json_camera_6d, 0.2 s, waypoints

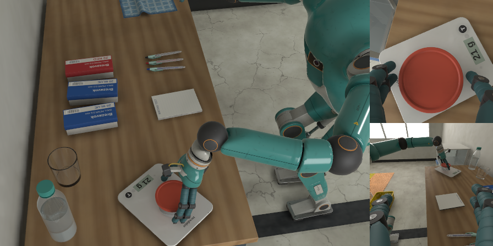R 64 -411 1385, 7 92 -39, -99 3 -10, 126, tips 0 -75 146, 12 74 147, -12 74 147. L -33 195 1134, -41 70 58, -31 -71 63, 116, tips 0 67 145, 12 -66 147, -12 -66 147. Camera 1785, 0 -66 -75
{"right": {"position": [0.064, -0.411, 1.385], "rotation": [0.079, -0.394, -0.916, -0.994, 0.035, -0.100], "gripper": 0.126, "thumb": [0.000, -0.075, 0.146], "index": [0.012, 0.074, 0.147], "middle": [-0.012, 0.074, 0.147]}, "left": {"position": [-0.033, 0.195, 1.134], "rotation": [-0.854, -0.077, -0.515, -0.315, -0.712, 0.628], "gripper": 0.116, "thumb": [0.000, 0.067, 0.145], "index": [0.012, -0.066, 0.147], "middle": [-0.012, -0.066, 0.147]}}

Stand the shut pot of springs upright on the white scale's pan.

{"right": {"position": [0.064, -0.411, 1.385], "rotation": [0.079, -0.394, -0.916, -0.994, 0.035, -0.100], "gripper": 0.126, "thumb": [0.000, -0.075, 0.146], "index": [0.012, 0.074, 0.147], "middle": [-0.012, 0.074, 0.147]}, "left": {"position": [-0.030, 0.170, 1.108], "rotation": [-0.854, -0.081, -0.514, -0.315, -0.706, 0.634], "gripper": 0.117, "thumb": [0.000, 0.068, 0.145], "index": [0.012, -0.066, 0.147], "middle": [-0.012, -0.066, 0.147]}}
